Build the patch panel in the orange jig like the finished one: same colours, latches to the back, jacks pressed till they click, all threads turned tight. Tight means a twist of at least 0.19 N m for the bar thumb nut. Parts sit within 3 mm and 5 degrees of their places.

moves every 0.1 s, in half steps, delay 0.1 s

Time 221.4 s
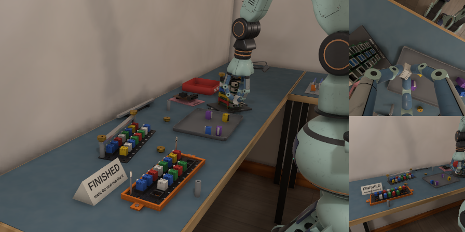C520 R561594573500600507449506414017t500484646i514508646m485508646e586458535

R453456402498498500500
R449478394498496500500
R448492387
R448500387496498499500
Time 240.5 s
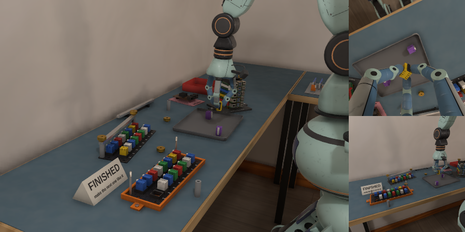C520 R539591536500600501401500485017t500484646i514508647m485509646e582455520

R450502382496570501500
R450502382498570502500
R450502384498568500500
R450502382496570499500
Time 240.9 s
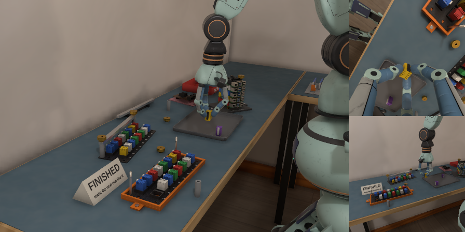C520 R528591511500600501407500537017t500484646i514508647m485509646e577456512

R452502384496570501500
R452502382498570502500
R451502380498570502500
R448502381498570502500
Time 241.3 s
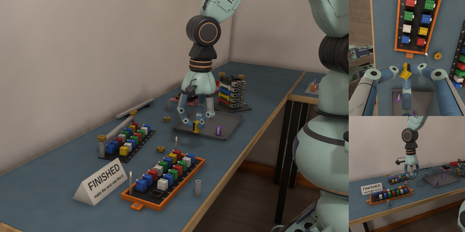C520 R518591487500600501437499578017t500484646i514508647m485509646e570459502

R450502384496570499500
R452502384496570499500
R452502384498570500500
R450504382498570500500
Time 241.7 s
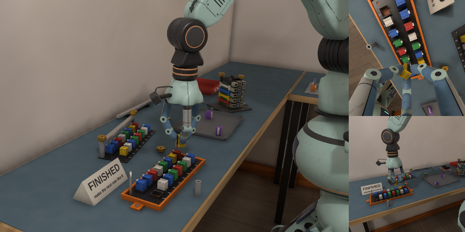C520 R507591461501600501485499599017t500484646i514508647m485509646e562466490

R452506386498568502500
R455512392500566502500
R470538425500550502500
R483564461498532502500
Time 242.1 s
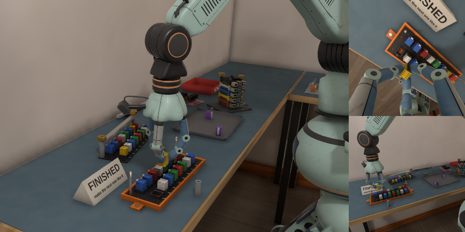C520 R497593438500600501533499594017t500484646i514508647m485509646e555476477

R492566487498516500500
R498554498
R500530500t500506497i493496496m508496496
Rt500505497i494496497m506497497
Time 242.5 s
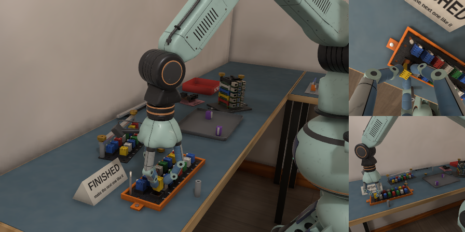C520 R496606435501600501543499590017t500484646i514508647m485509646e549485471

hold
R500500502500500502500t500505498
R500500500
hold
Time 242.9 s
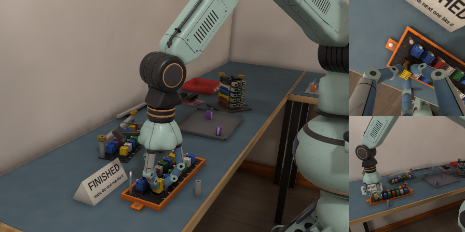C520 R496607435500600500543500590018t500483646i514508647m485509646e549486471

hold
hold
R498502502500494500500
R495506503500490500500
R498512502
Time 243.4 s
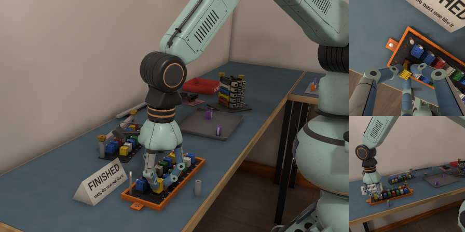C520 R496607435500600500541500591018t500483646i514508647m485509646e549486471

R500514500
R500514500
R500512500
Rt500506497m507496497
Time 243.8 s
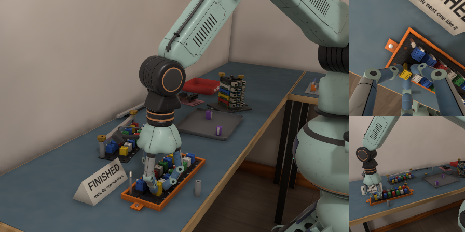C520 R495609435500600500539500592018t500483646i514508647m485509646e548487471

Rt500507497i492495496m508496496
Rm509495496
hold
Rt500505498i494496497m507496497
Rt500502499i498499499m502499499
R500502500t500499500i501501500m499501500
Rt500497500i503502500m497502500
R500498500t500497500i502501500
R500482500
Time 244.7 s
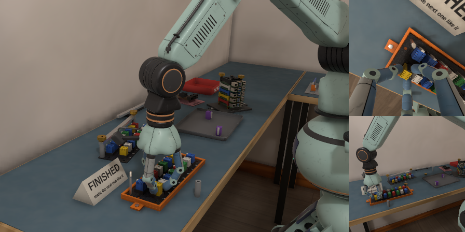C520 R495610435500600500539500592021t500482646i516509646m483510646e548487471

R500468500i502501500m500500501
R500472500500504500500t500499500
R500482498500508500500t500504500i496497500m503498500
R500494498500508500500t500504501i496497500m504497500
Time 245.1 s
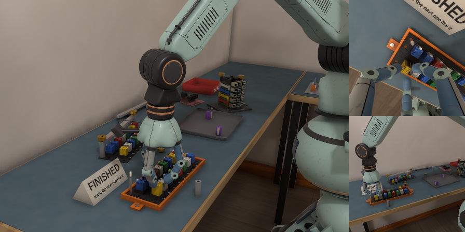C520 R495605435500600500540500592025t500480646i518510646m482511647e549485472

Rm504497500
Rt500504500i496498500m504497500
Rt500505500i496498500m504497500
Rt500505500i496498500m505497500
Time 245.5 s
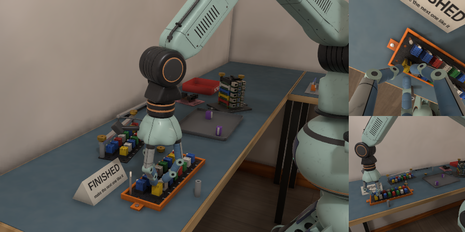C520 R495604435500600500543500590015t500485647i513508647m486508647e550484472

Rt500505500i495497500m505498500
R500502498t500505500i496497500m505497500
R500506500t500505500i495497500m505497500
R500516500t500505500i495497500m505497500
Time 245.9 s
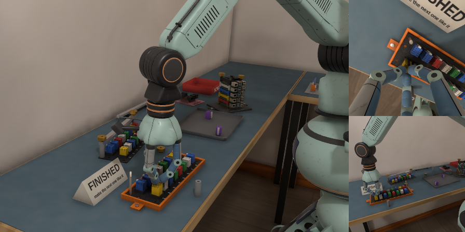C520 R495604435500600500543500590003t500491647i508505647m492505647e550484472

R500524500t500507497i491495495m509495495
R500526500t500508496i491495495
R500528500m509495495
Rt500509496i490495495m510495495
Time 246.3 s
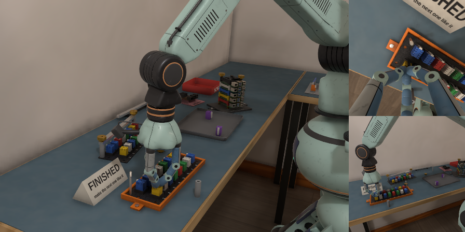C520 R495606435499600500543500590000t500492648i506503647m494503647e549486471

Rt500510495i489494494m511494494
Rt500511494i488493493m512493493
Rt500512494i487493493m513493493
R500518500
R502494500500496498500t500506496i493496495m507496495
R504468501500490498500t500495498i504503499m496502499
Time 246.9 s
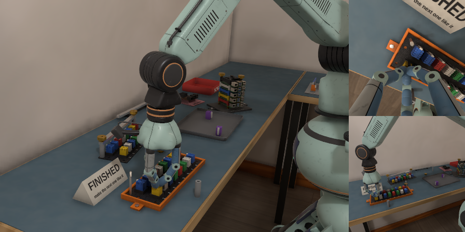C520 R495606435499600500543500590000t500493647i506503646m494503646e549486471

R512450502500464500500t500486499i512507500m488507500
R525452506500434500500m488507500
R540466506500420500500
R548478507500418500500m495503501
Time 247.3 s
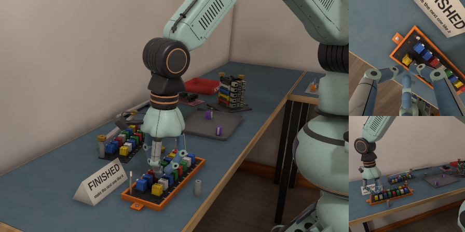C520 R498598435500600500518500598018t500482646i514508646m486508646e553480473

R551488507500420500500i502501500
R553496508500420500500
R553506508500420500500
R549516507500422500500
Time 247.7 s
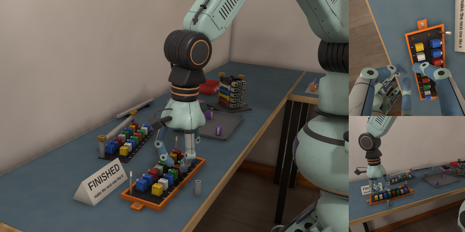C520 R509595437500600500458500591026t500479646i518510647m481511647e559472475

R536528505500428500500
R524532503500440500500
R512522502502466498500
R504508501502488498500
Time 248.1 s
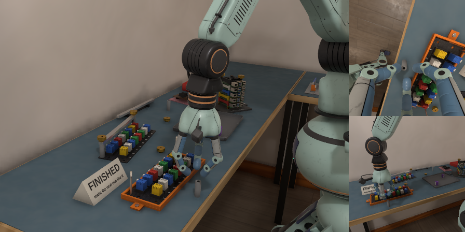C520 R517600438499600499418500557027t500479646i518510646m481511647e561471475

R500502500500498500500
hold
hold
R503512508
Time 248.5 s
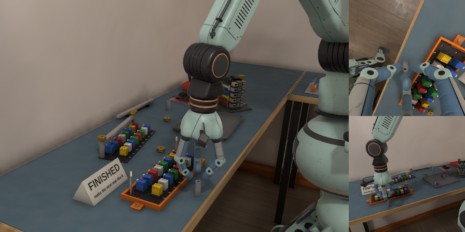C520 R518601438500600500415500552027t500479646i518510646m481511647e560472474

R508524515
R506530511
R501528504
R500524500
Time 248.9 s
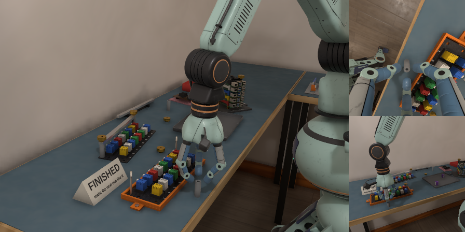C520 R519606440500600500415500552027t500479646i518510646m481511647e559473474

R500516500t500504500i496498500m505497500
R500508500
Rt500504500i496498500
Rt500504500i496498500m505497499
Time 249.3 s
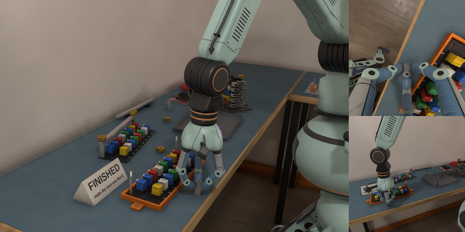C520 R519609440500600500415500552021t500482646i516509647m484509647e557475473

Rt500504501i496498500m505497500
Rt500504500i496497500m505497500
Rt500505500i496497500m504498500
Rt500502499i497499499m503499499
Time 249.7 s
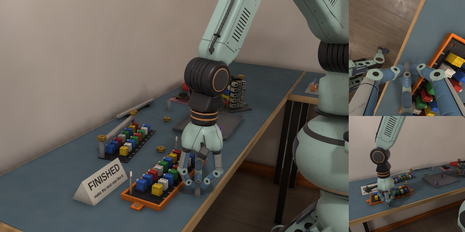C520 R519609440500600500415500552012t500486647i512507647m489506647e557475473

Rt500505498i493497496m507496496
Rt500505497i493496495
R500496500
R500476500i494496497
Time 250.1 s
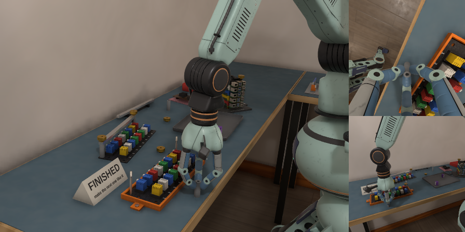C520 R519609440500600500415500552009t500487647i512507647m490505647e557475473

R498454500t500504498
R488432498500498500500m506497496
R470422496
R439430491500496500500
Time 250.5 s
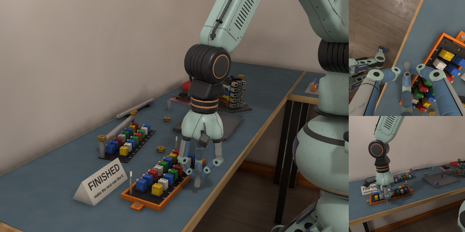C520 R518600440500600500414500552009t500487646i512507647m490505647e561471476

R409446489500494500500
R393472487
R389490486500496500500
R401498488500494500500
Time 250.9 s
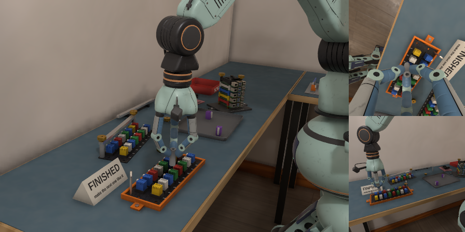C520 R500588438500600500413500549009t500487646i512507647m490505646e558473477

R417502490m506498498
R443510492500498502500
R464518495500498502500
R484512498
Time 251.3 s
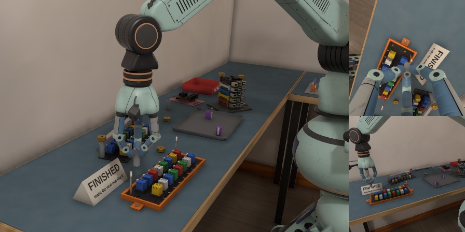C520 R482589436501600500412501547009t500487646i512507647m490506647e548485474

R494504499
hold
hold
R502504502
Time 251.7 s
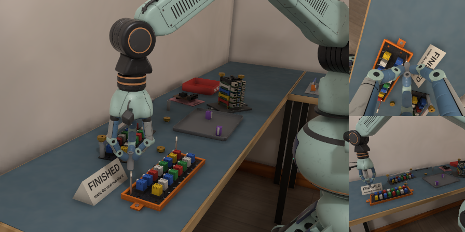C520 R480591435500600500411500546009t500487646i512507647m490506647e547487473

R503508505
R501514504
R500520502
R500532500
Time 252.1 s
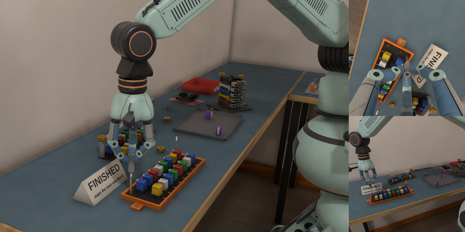C520 R480593436500600500411500546009t500487646i512507647m490506647e547487473

R500542500
R500548500
R500548498
R500540500
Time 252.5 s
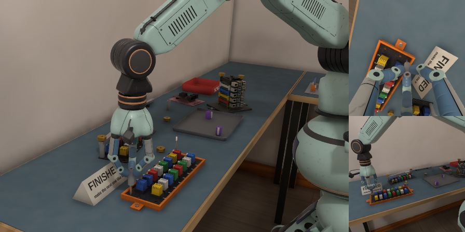C520 R480602436500600500411500546009t500487646i512507647m490506647e544492472

R500530500
R500516500
hold
hold
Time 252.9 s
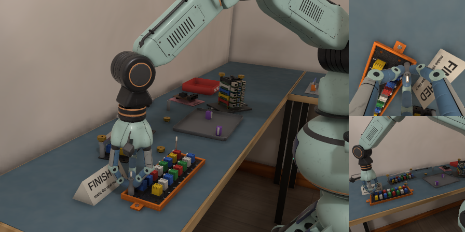C520 R480607436500600500411500546009t500487646i512507647m490506647e543495471

Rt500503498i495497497m505498497
Rt500501499i498499499m502499499
Rt500499500i501501500m499501500
Rt500497500i503502500m497502500
Rt500495500i504503500m495503500
Rt500492500i507504500m492505500
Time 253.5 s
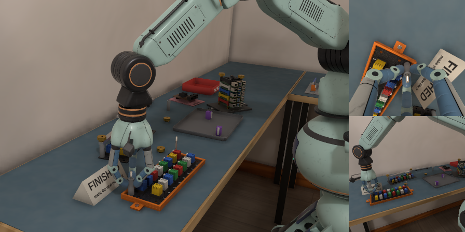C520 R480607436500600500411500546014t500485646i514508647m488507647e543495471

Rt500494500i505503500
Ri503501500m496502500
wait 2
R500498500
R500494500
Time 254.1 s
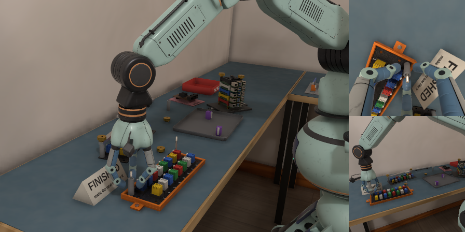C520 R480608436500600500411500546027t500478646i519511647m481511647e542495471

R500486500
R500462500
R501442506
R506446541
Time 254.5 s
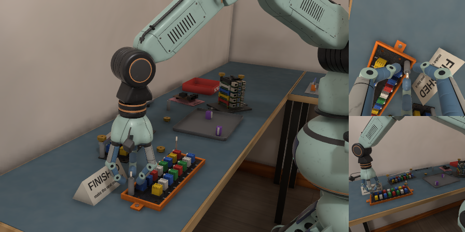C520 R480604436500600500411500546027t500478646i519511647m481511647e544493472

R509466580
R511482609
R513494621
R515500623
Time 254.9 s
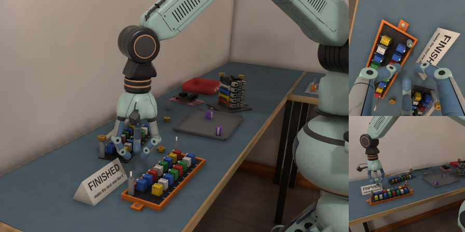C520 R482595451500600500411500546027t500478646i519511647m481511647e547483481

R515500623
R515500623
R514500625
R514500625502498500500
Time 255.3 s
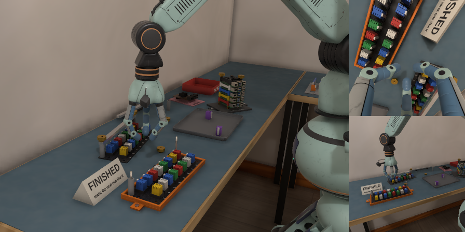C520 R485595478500600499411500546027t500478646i519511647m481511647e550476495

R515500623
R514500625
R514500625
R514500627
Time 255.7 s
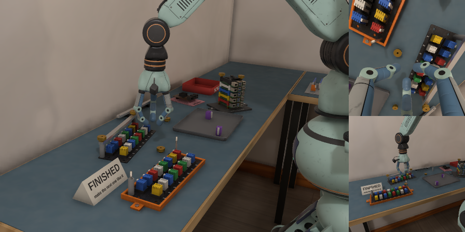C520 R489595505500600499411500545027t500478646i519511647m481511647e553473508

R515500623
R515500623
R515500623
R514500625
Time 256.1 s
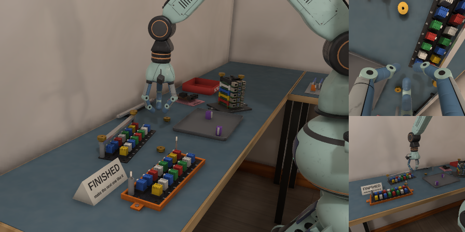C520 R492595532500600499411500545027t500478646i519511647m481511647e555473520

R514500625
R514500625
R515500621
R515500623502498500500
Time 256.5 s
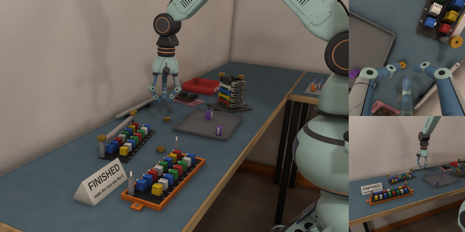C520 R495595559500600499411500546027t500478646i519511647m481511647e556477532

R513502619
R513506609
R509514590
R506526559
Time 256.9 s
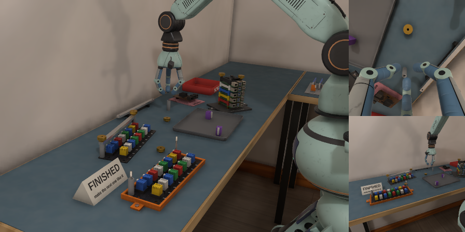C520 R498596585500600499411500545027t500478646i519511647m481511647e557484545

R503534533
R502524514
R501510504502500500500
hold
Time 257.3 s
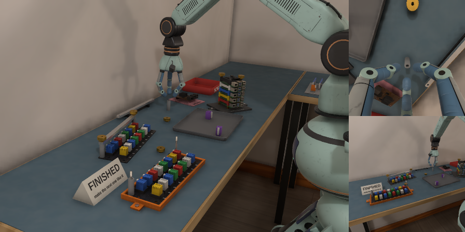C520 R499601594500600499411500545027t500478646i519511647m481511647e556490550

hold
R498512498
R496524497
R496530497
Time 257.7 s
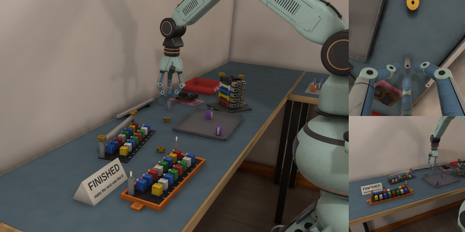C520 R499602594500600500411500545027t500478646i519511647m481511647e555490550

R498528498
R500522498
R500514500t500504500i496498500m504498500
R502508500
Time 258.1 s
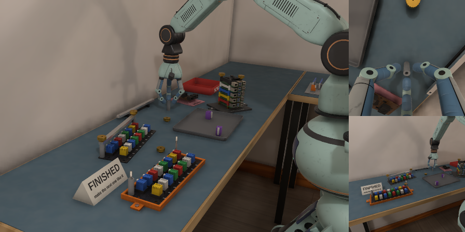C520 R499608594500600500411500545027t500478646i519511647m481511647e554493551

Rt500504500i495498500m504498500
R500500500t500504500i495498500m504498500
Rt500504500i495498500m504498500
Rt500504500i495497500m504498500
